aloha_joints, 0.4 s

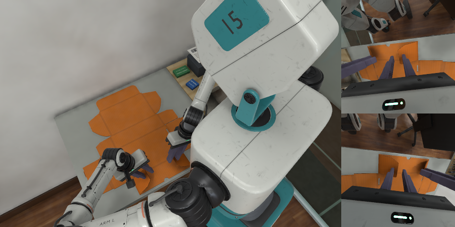R joints 81 14 -120 115 -128 50 -49, 306 52 798, 9 34 -94, 24 90 35, 30. L joints 63 59 -95 115 81 -57 39, 336 175 798, -9 -34 -94, 24 91 -35, 29. Torso joints 403. Base. Camera -67 376 1847, 43 -37 -82, -70 -71 -4
[1.098, 1.037, -1.656, 2.009, 1.418, -1.000, 0.673, 0.23, 1.414, 0.240, -2.087, 2.005, -2.230, 0.865, -0.848, 0.23, 0.403, 0.000, 0.000, 0.000]

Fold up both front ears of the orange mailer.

[1.285, 1.014, -1.632, 2.030, 1.380, -1.290, 0.773, 0.65, 1.626, 0.267, -2.032, 2.044, -1.794, 1.054, -1.055, 0.52, 0.403, 0.000, 0.000, 0.000]
